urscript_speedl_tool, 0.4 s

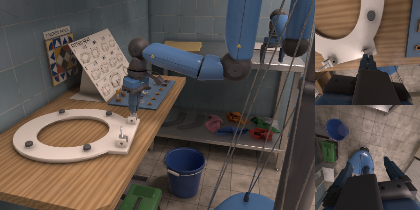R 600 398 1396, 0 100 0, 99 0 13, 94. L -95 429 902, -14 99 2, 56 6 82, 6. Base. Camera 509, -1 42 91, 100 2 0

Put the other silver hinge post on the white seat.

speedl(in_tool([0.000, 0.000, 0.000, 0.00, 0.00, 0.00]), a=5) # right
rq_move(0) # right
speedl(in_tool([0.016, -0.007, 0.016, -0.13, -0.27, 0.00]), a=5) # left
rq_move(254) # left
set_base([0.000, 0.000, 0.000])
